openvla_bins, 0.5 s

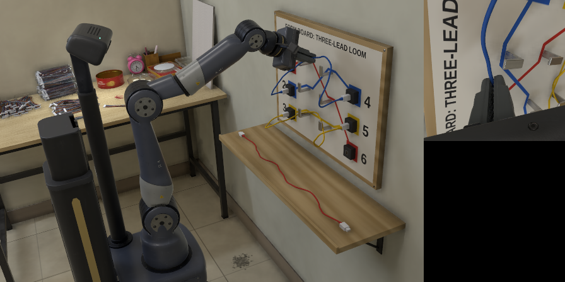R 289 -243 1395, 84 18 52, -14 98 -11, 3. Base. Camera 844, -9 -89 -45

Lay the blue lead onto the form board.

153 124 146 125 115 119 0 128 128 128
